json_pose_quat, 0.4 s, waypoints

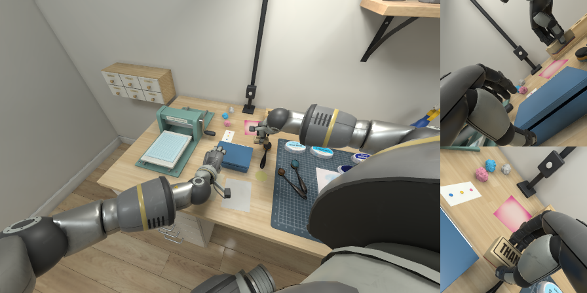R 565 -425 841, 0 0 -100, 87 -49 0, 25, tips 14 19 105, 18 57 105, 3 57 105, -11 56 102, -23 54 92. L 537 -218 835, 41 -40 -82, -58 58 -57, 56, tips 13 -5 105, 17 -74 105, 4 -73 105, -10 -74 102, -23 -76 91. Camera 202 -37 1323, 61 -32 -73, -47 -88 0
{"right": {"position": [0.565, -0.425, 0.841], "rotation": [0.001, -0.863, -0.504, -0.002], "gripper": 0.025, "thumb": [0.014, 0.019, 0.105], "index": [0.018, 0.057, 0.105], "middle": [0.003, 0.057, 0.105], "ring": [-0.011, 0.056, 0.102], "little": [-0.023, 0.054, 0.092]}, "left": {"position": [0.537, -0.218, 0.835], "rotation": [0.116, -0.367, 0.880, -0.277], "gripper": 0.056, "thumb": [0.013, -0.005, 0.105], "index": [0.017, -0.074, 0.105], "middle": [0.004, -0.073, 0.105], "ring": [-0.010, -0.074, 0.102], "little": [-0.023, -0.076, 0.091]}}

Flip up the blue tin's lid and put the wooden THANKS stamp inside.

{"right": {"position": [0.493, -0.441, 0.843], "rotation": [0.002, -0.922, -0.387, 0.001], "gripper": 0.011, "thumb": [0.013, 0.034, 0.101], "index": [0.018, 0.049, 0.103], "middle": [0.004, 0.053, 0.104], "ring": [-0.010, 0.053, 0.102]}, "left": {"rotation": [0.117, -0.367, 0.881, -0.276], "gripper": 0.057, "thumb": [0.013, -0.004, 0.105], "index": [0.017, -0.074, 0.106], "middle": [0.003, -0.074, 0.105], "little": [-0.023, -0.076, 0.092]}}
